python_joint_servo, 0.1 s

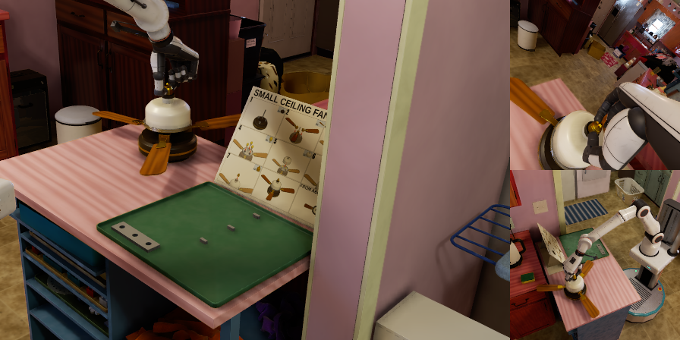R joints 20 28 91 18 34 -49, 740 -171 185, 0 0 -100, 100 2 0, 10, tips 25 43 153, 25 87 156, 9 62 102, -14 57 91, -30 56 82. Torso joints 564. Base. Camera -764 -1047 765, 84 33 -42, 39 -92 6
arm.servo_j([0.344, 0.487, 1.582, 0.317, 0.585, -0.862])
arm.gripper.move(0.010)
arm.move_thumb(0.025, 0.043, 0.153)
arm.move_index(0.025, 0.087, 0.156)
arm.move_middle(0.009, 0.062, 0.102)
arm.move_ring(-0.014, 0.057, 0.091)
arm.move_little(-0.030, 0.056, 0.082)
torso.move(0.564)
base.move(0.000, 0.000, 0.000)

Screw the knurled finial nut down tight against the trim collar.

arm.servo_j([0.337, 0.483, 1.593, 0.286, 0.560, -0.790])
arm.gripper.move(0.000)
arm.move_thumb(0.026, 0.053, 0.150)
arm.move_index(0.027, 0.077, 0.152)
arm.move_middle(0.009, 0.062, 0.097)
arm.move_ring(-0.014, 0.057, 0.087)
arm.move_little(-0.029, 0.057, 0.078)
